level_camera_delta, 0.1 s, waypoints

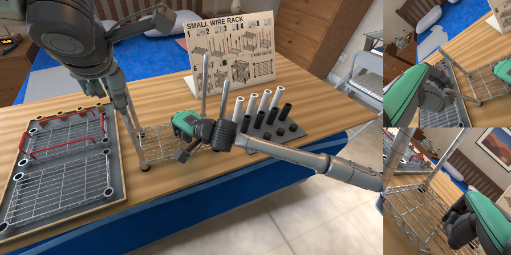R -53 450 390, -25 92 31, -59 -40 70, 0, tips 21 44 80, 17 51 125, 6 44 74, -10 40 66, -22 38 60. L -150 239 288, 0 100 -1, 45 -1 -89, 8, tips 15 -36 124, 23 -60 125, 6 -57 125, -10 -41 60, -21 -40 55. Base. Head 6 39. Camera 683, -1 73 68, 100 1 0

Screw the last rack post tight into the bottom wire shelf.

R502516500498500498500t500500500i501498499m500500500r500500500l500500500 L498501504500603500492t500488496i499507498m500505498r500499496l500499497 B500500500 E497499
